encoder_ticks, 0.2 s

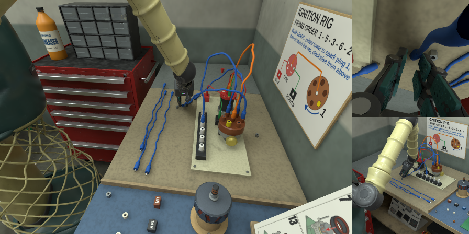R joints 129 13 6 100 40 -26 68, 799 -169 39, 19 46 -87, -93 36 -1, 21. Torso joints 657. Base. Camera 507 -868 520, 27 74 -61, 94 -35 -1
3515,2192,2112,3191,2508,1751,2817,21,657,0,0,2048

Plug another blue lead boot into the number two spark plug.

3514,2193,2111,3190,2508,1751,2817,0,657,0,0,2048
